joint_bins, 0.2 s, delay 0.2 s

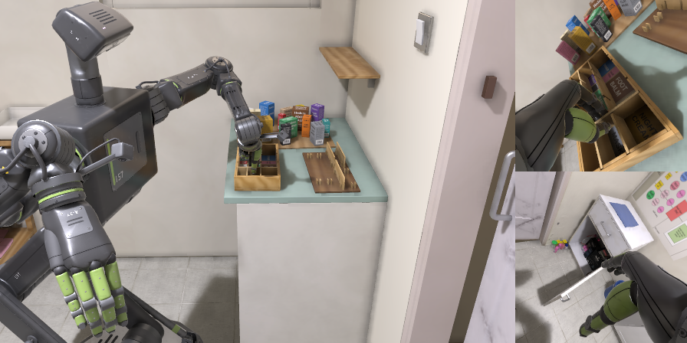R joints 144 96 -103 130 75 -111 61, 318 -443 264, 0 -1 -100, 79 -62 0, 96, tips 15 -12 123, 21 106 124, 4 106 125, -13 107 122, -28 104 102. L joints 113 75 -132 132 66 -111 157, 289 424 48, -5 8 -100, 20 -97 -9, 7, tips 14 -36 125, 20 -58 126, 3 -57 126, -10 -40 66, -21 -39 60. Torso joints 327. Base. Camera 663 -855 708, -24 86 -45, 96 27 0

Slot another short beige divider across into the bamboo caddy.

128 128 128 128 128 128 128 255 128 128 128 128 128 128 128 128 128 128 128 128 128 128 128 143 143 138 132 117 123 83 46 128 128 128 129 128 128 129 128 127 128 128 128 128 128 128 128 128 128 128
